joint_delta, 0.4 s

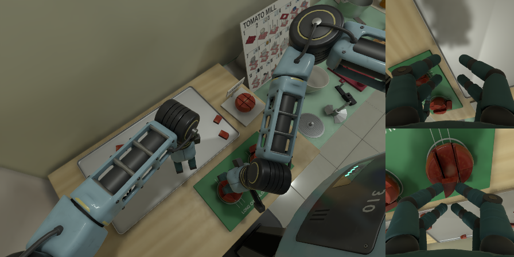R joints 85 1 -119 121 -122 75 -125, 252 30 934, 22 1 -98, 25 96 7, 15, tips 19 -16 131, 19 15 131, -19 9 130, -19 -12 130. L joints 82 41 -98 116 -100 81 51, 388 113 998, -3 0 -100, 91 -42 -3, 26, tips 18 21 131, 19 -21 131, -19 -20 131, -19 21 131. Torso joints 822. Base. Camera 247 207 1554, 31 -29 -90, -64 -76 2

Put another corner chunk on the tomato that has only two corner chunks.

R499447512445516487436485t500503499i500495498m500500500r500500500 L493470502464484492533501t500500500i500500500m500500500r500500500 B500500500
